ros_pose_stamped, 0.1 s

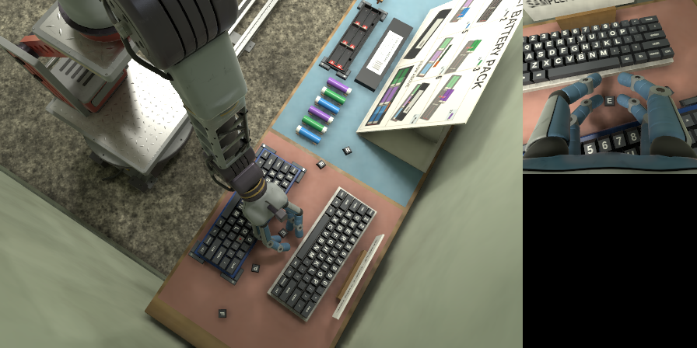R 779 -182 28, 68 -17 -71, -23 -97 1, 22, tips 18 -19 147, 18 19 147, -18 19 147, -18 -19 147. Camera 771 -305 926, -13 23 -97, 84 54 2
pose: {position: {x: 0.7794, y: -0.1823, z: 0.0283}, orientation: {x: 0.919, y: -0.105, z: 0.377, w: 0.049}}
gripper: {position: 0.0217}
thumb: {thumb_x: 0.0184, thumb_y: -0.0187, thumb_z: 0.1470}
index: {index_x: 0.0184, index_y: 0.0190, index_z: 0.1466}
middle: {middle_x: -0.0184, middle_y: 0.0186, middle_z: 0.1466}
ring: {ring_x: -0.0184, ring_y: -0.0186, ring_z: 0.1466}

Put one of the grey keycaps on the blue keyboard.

pose: {position: {x: 0.7794, y: -0.1824, z: 0.0262}, orientation: {x: 0.919, y: -0.105, z: 0.377, w: 0.049}}
gripper: {position: 0.0128}
thumb: {thumb_x: 0.0184, thumb_y: -0.0127, thumb_z: 0.1470}
index: {index_x: 0.0184, index_y: 0.0140, index_z: 0.1466}
middle: {middle_x: -0.0184, middle_y: 0.0136, middle_z: 0.1466}
ring: {ring_x: -0.0184, ring_y: -0.0136, ring_z: 0.1467}
